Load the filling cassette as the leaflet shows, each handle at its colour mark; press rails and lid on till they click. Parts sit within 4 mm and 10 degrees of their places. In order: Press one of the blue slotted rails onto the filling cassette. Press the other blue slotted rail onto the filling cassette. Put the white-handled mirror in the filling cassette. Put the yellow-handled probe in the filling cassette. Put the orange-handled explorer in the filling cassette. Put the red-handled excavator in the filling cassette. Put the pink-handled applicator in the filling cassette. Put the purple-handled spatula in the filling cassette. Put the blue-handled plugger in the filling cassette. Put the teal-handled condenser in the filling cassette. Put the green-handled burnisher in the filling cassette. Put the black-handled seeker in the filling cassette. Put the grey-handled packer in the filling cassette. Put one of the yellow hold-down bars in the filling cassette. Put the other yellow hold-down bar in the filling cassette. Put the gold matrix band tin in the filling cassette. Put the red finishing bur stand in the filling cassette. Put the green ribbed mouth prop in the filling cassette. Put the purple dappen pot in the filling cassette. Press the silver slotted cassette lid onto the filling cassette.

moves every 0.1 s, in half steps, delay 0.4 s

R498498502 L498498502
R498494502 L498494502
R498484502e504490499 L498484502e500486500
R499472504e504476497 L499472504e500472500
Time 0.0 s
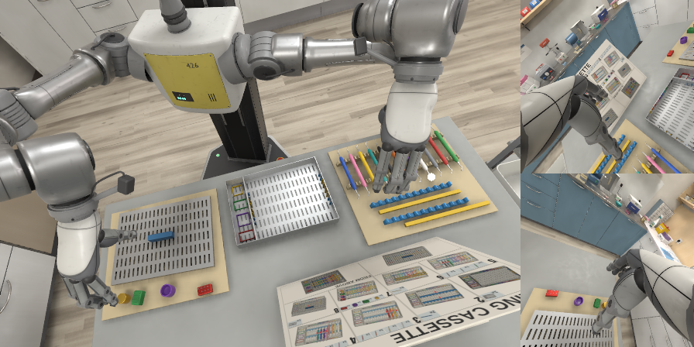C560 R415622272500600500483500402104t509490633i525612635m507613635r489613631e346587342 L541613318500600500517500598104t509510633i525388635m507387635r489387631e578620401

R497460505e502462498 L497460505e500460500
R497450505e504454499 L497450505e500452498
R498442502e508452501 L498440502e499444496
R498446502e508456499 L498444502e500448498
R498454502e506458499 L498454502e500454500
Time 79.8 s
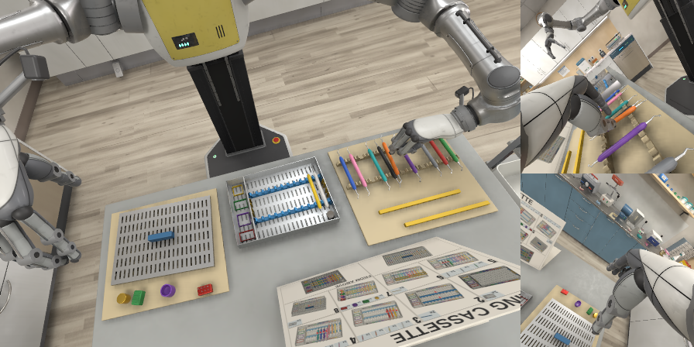C560 R418581282500600500522500403104t509490633i525612635m507613635r489613631e336554343 L570664353463592489592538510002t516462634i517436635m507453580r489456571e585607437

L487526496t500499500
L486518498t500496500i500503500
Lt501495500i500504500
Lt500499500
Lt500496499i500503499m500500499r500500499
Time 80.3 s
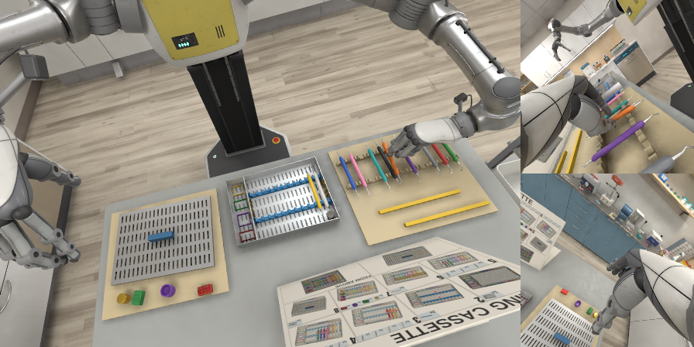C560 R419581282500600500522500403104t509490633i525612635m507613635r489613631e336554343 L569669352453588491587548511002t516462634i517436635m507453580r489456571e582612432

L498500502t501494498i501505498m500500497r500500497
Li501504498m500500496
Lt501493498i501506498r500500497
L505484503t501494498m500500497r500500497
L513464504m500500497r500500497
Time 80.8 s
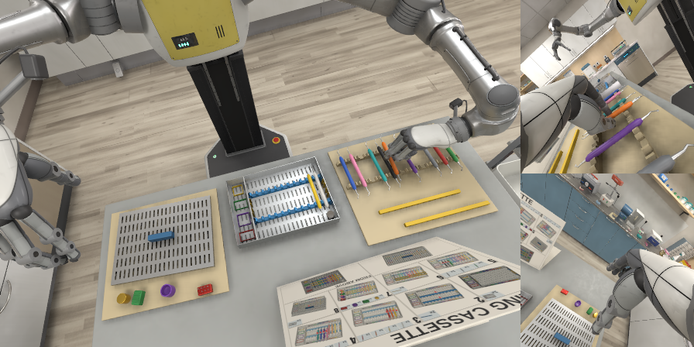C560 R418581283500600500522500403104t509490633i525612635m507613635r489613631e336554343 L568670352454588491587547511000t517461635i517438636m507453580r489456571e582612432

L500458500501500494500
L472466491504498487500m500500497r500499498
L438478480505496481500
L410488471506496475500e507474503
L393496466505496471500e503478491
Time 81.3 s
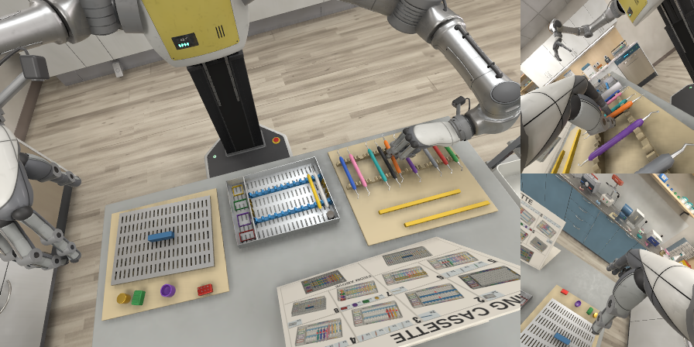C560 R418581282500600500522500403104t509490633i525612635m507613635r489613631e336554343 L570667353454588491588547511000t517460634i517438635m507452574r489456566e583610433

L390498464505494471500e499484480
L390500464505494471500e494488465
L391500466505494471500
L390500464505494471500
L388500465505494471500
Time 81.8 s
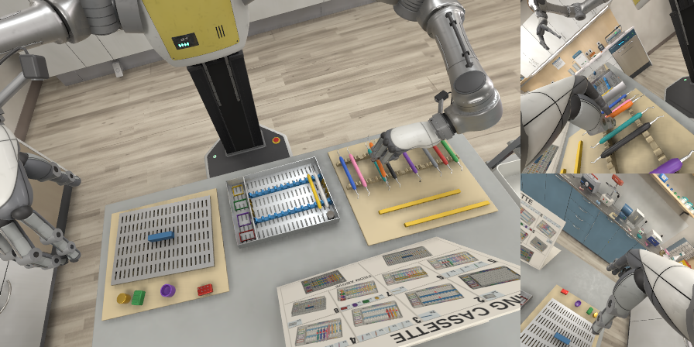C560 R418581282500600500522500403104t509490633i525612635m507613635r489613631e336554343 L552664346474596495595527516000t517460634i517438635m507452572r489455564e585604433

L388500465505494469500
L390500464503496469500
L403500468503496473500
L423500475502496479500
L451498486500498488500e471502450
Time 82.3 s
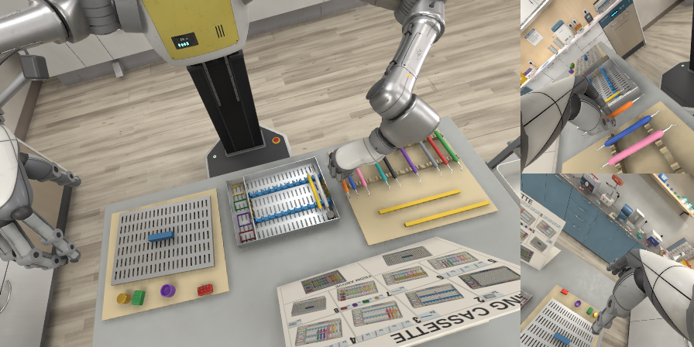C560 R418581283500600500522500403104t509490633i525612635m507613635r489613631e336554343 L525665337500600501598500522000t517460634i517438635m507452572r489455564e580603417

L479498496
hold
hold
hold
hold
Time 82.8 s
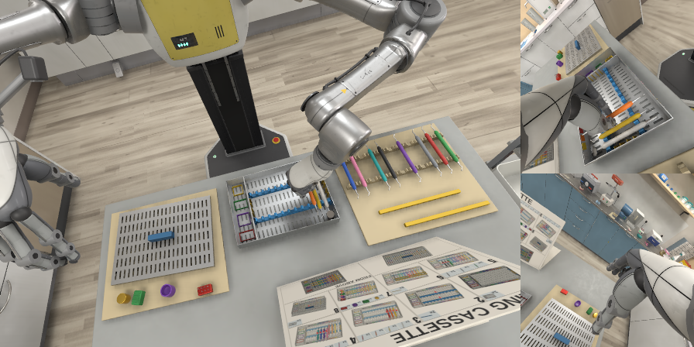C560 R418582282500600500522500403104t509490633i525612635m507613635r489613631e336554343 L507665330519598504595481524000t517460634i517438635m507452572r489455564e572604403

hold
L500500502
hold
hold
hold
L496500501498500513500
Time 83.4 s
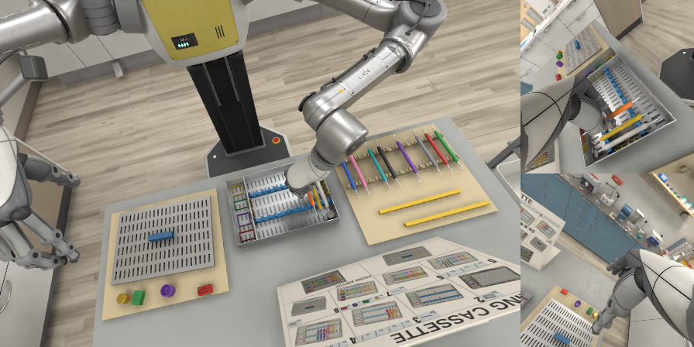C560 R418581282500600500522500403104t509490633i525612635m507613635r489613631e336554343 L507665330518598504595481524000t517460634i517438635m507452572r489455564e573604403

L494504501494500525500
L494508501491500532500
L494510501491500532500
L494508501492500534500
L492508501492500534500
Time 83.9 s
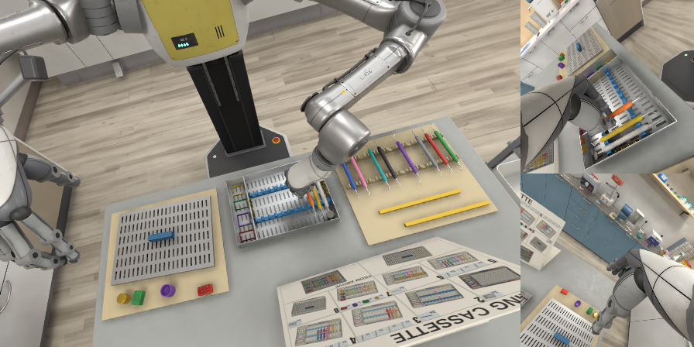C560 R418581282500600500522500403104t509490633i525612635m507613635r489613631e336554343 L506666330507600502597493524000t517460634i517438635m507452572r489455564e573606405

L492510499489500532500
L492510499489500532500
L494510501491502532500
L492510501492502534500
L492510499492500534500
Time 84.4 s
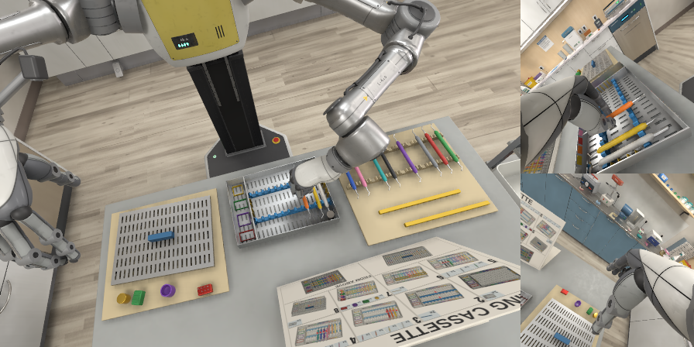C560 R418581282500600500522500403104t509490633i525612635m507613635r489613631e336554343 L503669329478597493594523523000t517460634i517438635m507452572r489455564e575615413

L492512499493500532500
L494514501495500519500
L496514501t500495499i501505499e489514496
L498510502t500498500i500502500
L498506502t500501500i500499500
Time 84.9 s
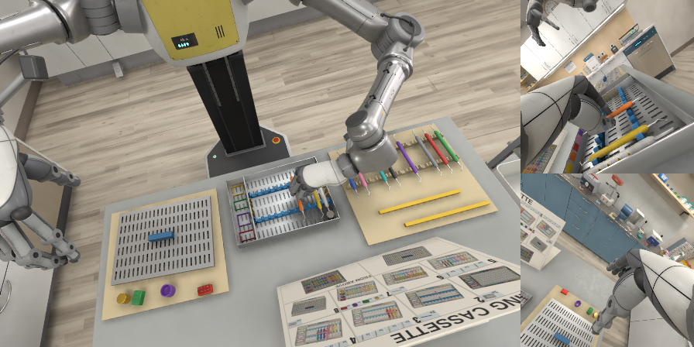C560 R418581282500600500522500403104t509490633i525612635m507613635r489613631e336554343 L500671328453587487585549520000t517460634i517438635m507452572r489455564e572628419

hold
Li500499499
L498496502t500502500i500499500
L498492502501500494500t499504500i499497500
L496490501503500483500
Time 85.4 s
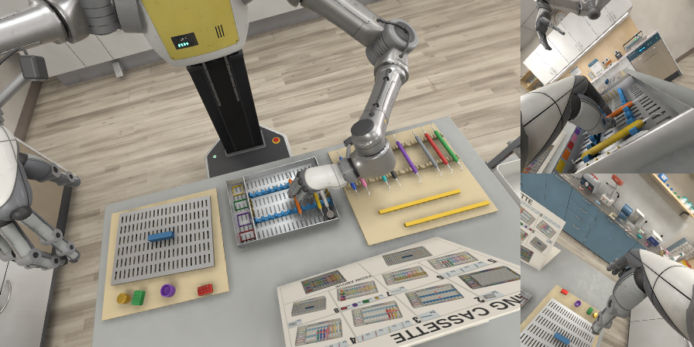C560 R418581283500600500522500403104t509490633i525612635m507613635r489613631e336554343 L500674328451586486584551520000t517461634i517436636m507452572r489455564e571630419

L494488499507500472500t500503500i500499500m500500502r500501502
L492486499508500466500m500502504r500501505
L492486499508500464500t500499500i500501500m500500508r500501507
L492488501508500464500t500499500m500500503
L490492502508500464500m500500502e496454456
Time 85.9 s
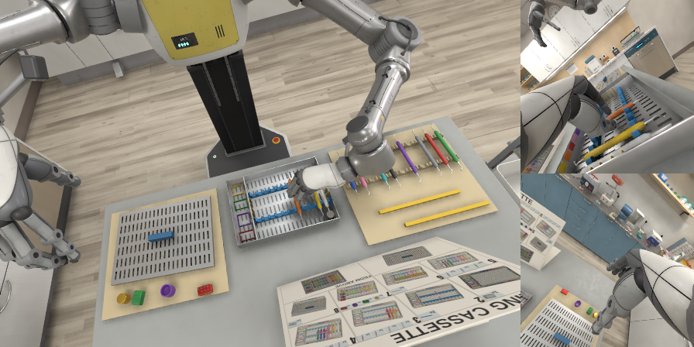C560 R418581283500600500522500403104t509490633i525612635m507613635r489613631e336554343 L499673328460591489589542521006t516465634i517434635m507452572r489456565e572625417

L492494501508500464500m500500502
L492494499508500464500
L492496499508500466500
L492496499506500466500
L490496500506502464500
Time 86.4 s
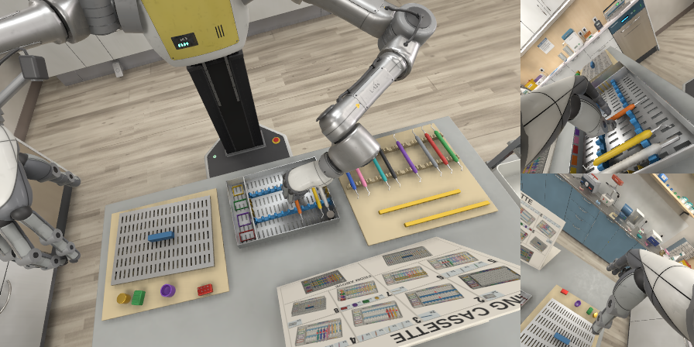C560 R418581282500600500522500403104t509490633i525612635m507613635r489613631e336554343 L499671328491600497597510523004t516464634i517435635m507454579r489457571e573612407

L492498499508502464500
L492498501508500464500
L492498501506500466500
L494498501504500479500
hold
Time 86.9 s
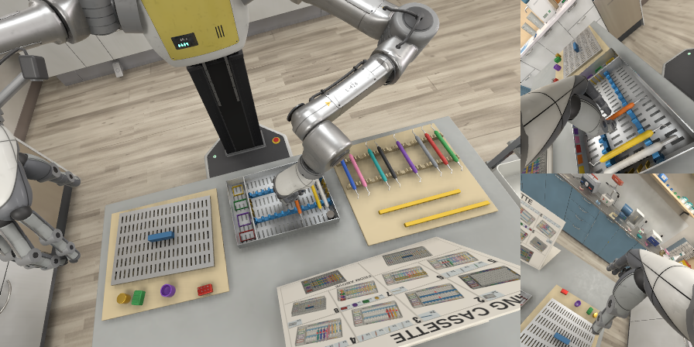C560 R418581282500600500522500403104t509490633i525612635m507613635r489613631e336554343 L498671328522597504595478522004t516464634i517435635m507453580r489457571e567607396

hold
hold
hold
L494508501504498487500t500498500i500501500
L488516500508498476500t500497499i500503499m500500499r500500499
